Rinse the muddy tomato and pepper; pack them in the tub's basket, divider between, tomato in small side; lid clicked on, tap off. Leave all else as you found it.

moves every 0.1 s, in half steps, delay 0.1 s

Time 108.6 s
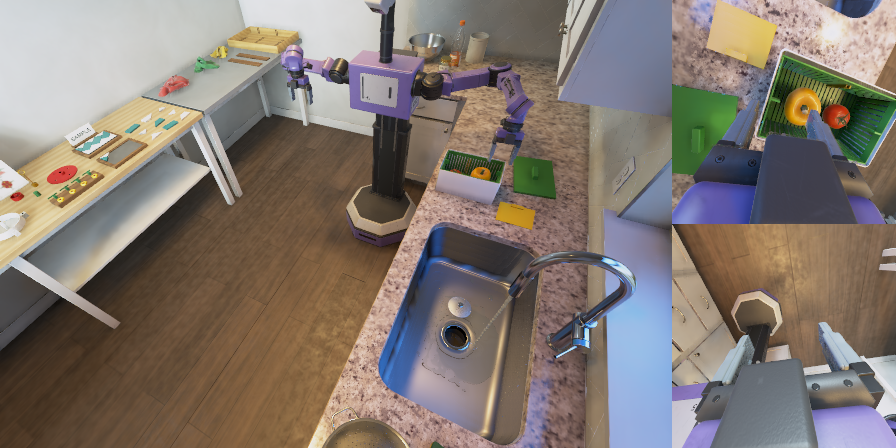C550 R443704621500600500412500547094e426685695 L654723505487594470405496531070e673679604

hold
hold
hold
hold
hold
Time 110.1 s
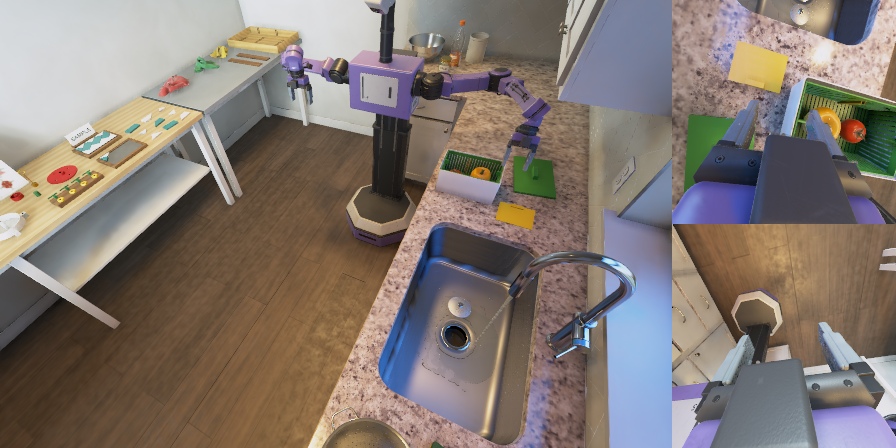C550 R443704621500600500412500547094e426686695 L667723493477586455408496539070e673684602

L558584445472508505500
L544590458474506506500
L529572475
L518544488489502501500
L507518496
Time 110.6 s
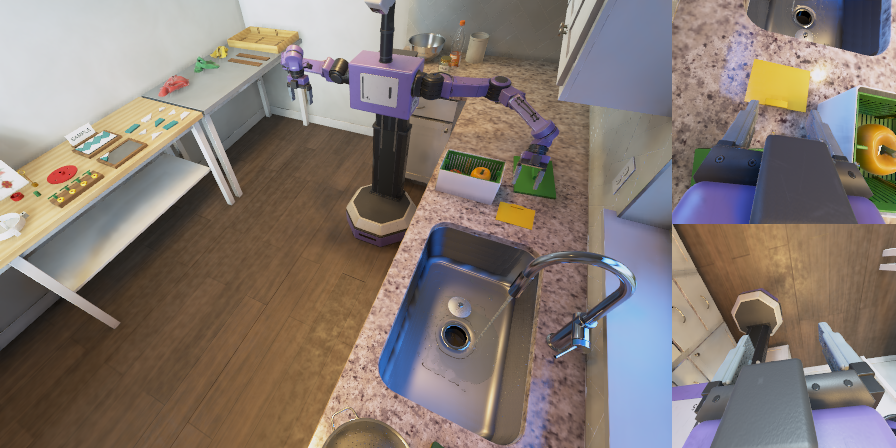C550 R443704621500600500412500547094e426686695 L677739483470576442410499544070e673692596

hold
hold
hold
hold
hold
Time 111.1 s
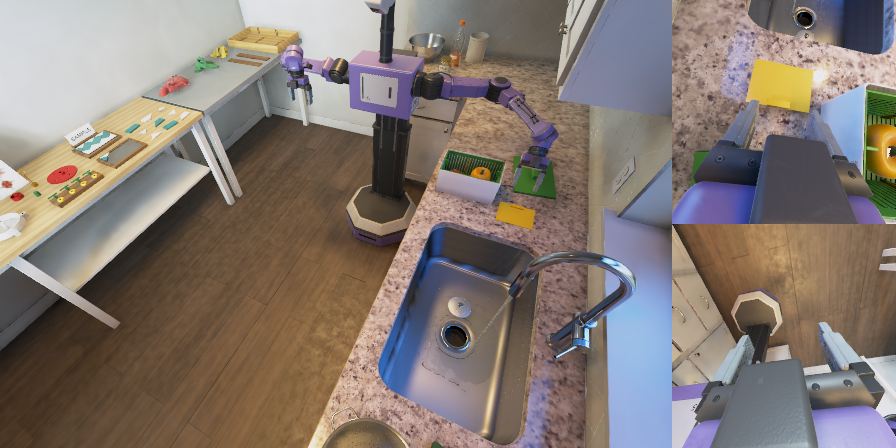C550 R443704621500600500412500547094e426686695 L677740483470575441411500545070e673692596

hold
hold
hold
hold
hold
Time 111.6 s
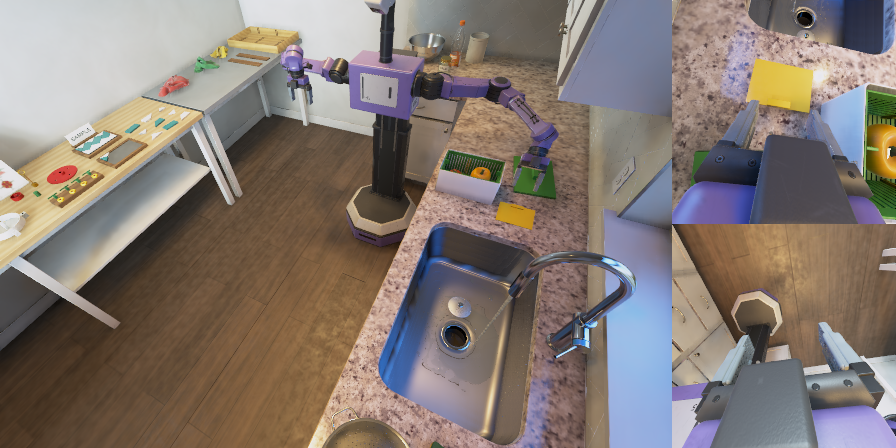C550 R443704621500600500412500547094e426685695 L677741483470575441411500545070e673692596

hold
hold
hold
hold
hold
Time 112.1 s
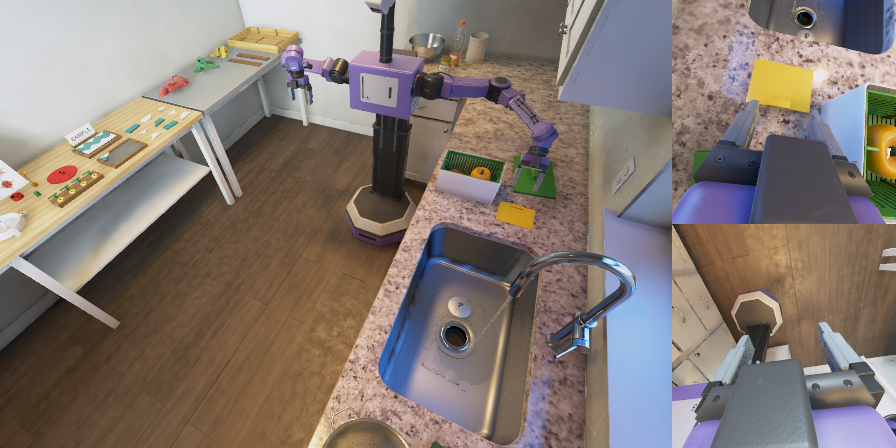C550 R443704621500600500412500547094e426685695 L677741483470575441411500545070e673692596

hold
hold
hold
hold
hold
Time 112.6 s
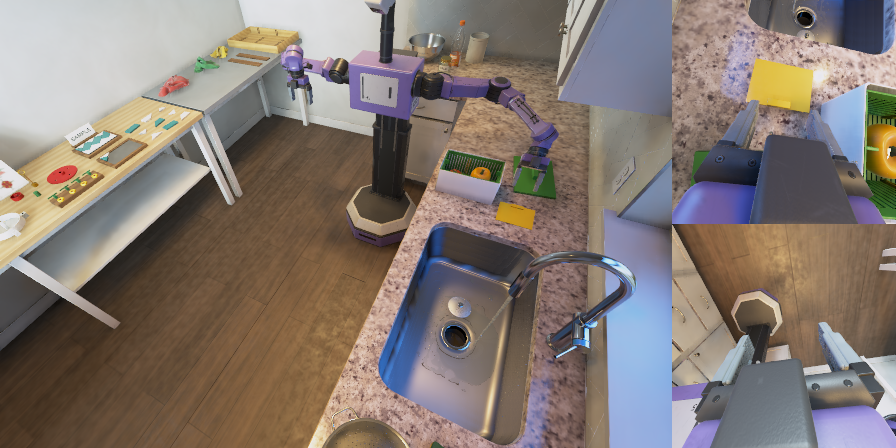C550 R443704621500600500412500547094e426685695 L677741483470575441411500545070e673692596

hold
hold
hold
hold
hold
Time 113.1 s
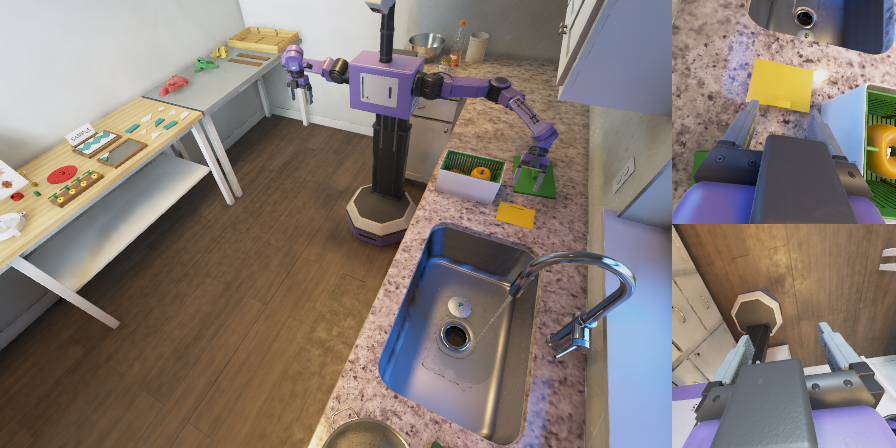C550 R443704621500600500412500547094e426685695 L677741483470575441411500545070e673692596

hold
hold
hold
hold
hold
